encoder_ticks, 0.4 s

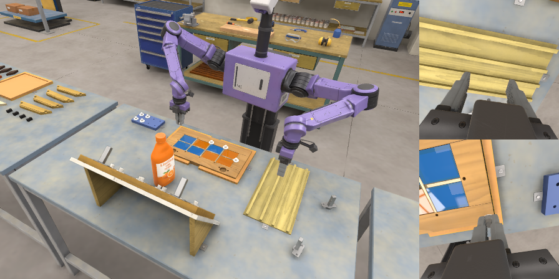R joints 141 48 28 125 -54 -68 65, 412 -242 76, 0 -1 -100, 14 -99 1, 11. L joints 140 72 34 116 -53 -93 -18, 441 350 108, 0 0 -100, -99 -14 0, 67. Torso joints 801. Base. Camera 1292 537 865, -66 -44 -61, -58 82 4
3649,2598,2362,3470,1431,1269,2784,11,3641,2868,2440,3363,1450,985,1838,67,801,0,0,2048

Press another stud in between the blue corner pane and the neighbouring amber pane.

3553,2394,2492,3435,1466,1351,2910,0,3641,2868,2441,3363,1451,985,1838,67,801,0,0,2048
